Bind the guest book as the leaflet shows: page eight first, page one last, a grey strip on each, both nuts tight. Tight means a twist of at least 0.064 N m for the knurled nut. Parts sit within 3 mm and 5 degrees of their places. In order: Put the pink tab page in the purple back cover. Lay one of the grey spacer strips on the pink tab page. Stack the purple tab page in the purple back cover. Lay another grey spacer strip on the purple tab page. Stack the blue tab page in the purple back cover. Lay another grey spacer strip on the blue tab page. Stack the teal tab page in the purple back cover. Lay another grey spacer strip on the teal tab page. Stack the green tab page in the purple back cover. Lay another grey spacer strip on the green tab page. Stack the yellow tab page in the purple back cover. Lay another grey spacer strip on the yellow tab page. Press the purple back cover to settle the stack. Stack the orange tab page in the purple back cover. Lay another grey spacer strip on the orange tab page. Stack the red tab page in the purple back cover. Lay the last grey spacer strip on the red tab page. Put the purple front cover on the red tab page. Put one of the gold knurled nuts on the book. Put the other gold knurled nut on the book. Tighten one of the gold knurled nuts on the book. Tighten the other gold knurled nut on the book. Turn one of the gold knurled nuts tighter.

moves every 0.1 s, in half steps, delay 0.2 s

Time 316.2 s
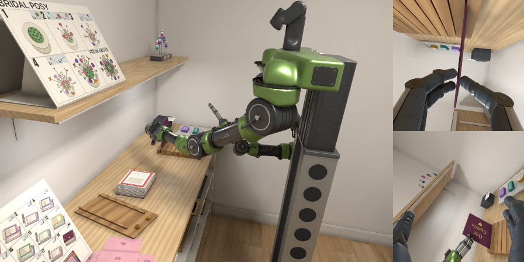C521 R531616615459483590543583535126t500419642i512579644m488580644e647631568 L456650644526534590404502527006t500512644i512488645m488488645e511616522

hold
hold
hold
hold
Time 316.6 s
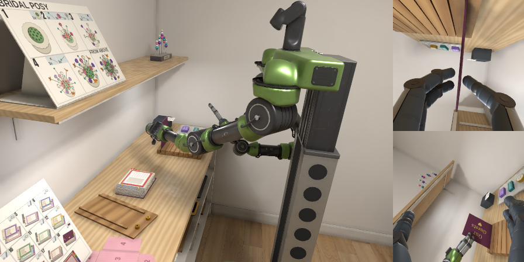C521 R531616615459483590543583535126t500419642i512579644m488580644e647631568 L456650646526534590404502527012t500515645i512486646m488486646e511614524

Rt500497499i500503498m500503498 Lt500495500i500505500m500505500
hold
Lt500495500i500505500m500505500
Lt500495500i500505500m500505500
Lt500495500i500505500m500505500
Lt500499500i500501500m500501500
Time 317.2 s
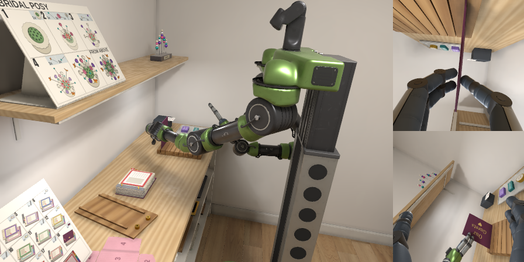C521 R531616615459483590543583535126t500416641i512582642m488582642e647631568 L456650646526534590404502527004t500511645i512490647m488490647e511614524

Lt500491495i500507496m500507496
Lt500481489i500514492m500514492
Lt500476485i500519490m500519490
hold
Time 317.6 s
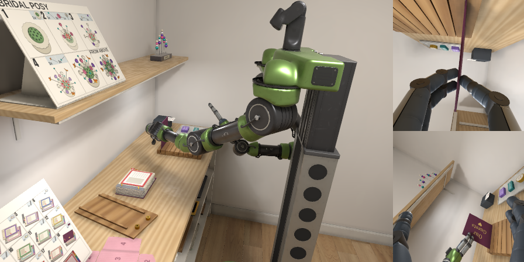C521 R531616615459483590543583535126t500416641i512582642m488583642e647631568 L456651646526534590404502527000t500508645i512492646m488493646e511614524

L500492496
L498486495500498500500t500478487i500519490
L497476492
L497468487
L495456473
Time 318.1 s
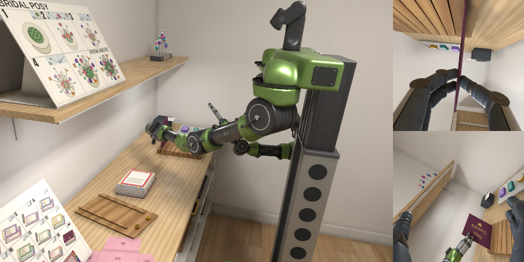C521 R531616615459483590543583535126t500416641i512582642m488583642e647631568 L456650645526534590404502527000t500507644i512493646m488493646e511615523

L493446452
L488446425
L485448401
L481454386
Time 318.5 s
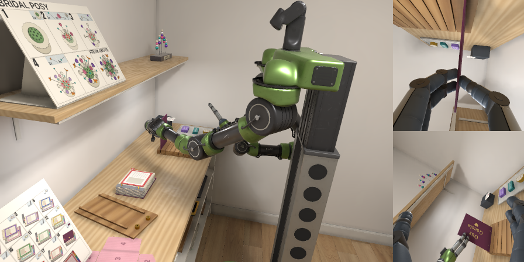C521 R531616615459483590543583535126t500416641i512582642m488583642e647631568 L455644642526534590404503526000t500507644i512493646m488493646e512620520

L482456379
L487454386499504502500
L500450402493510505500
L519444429486518511500
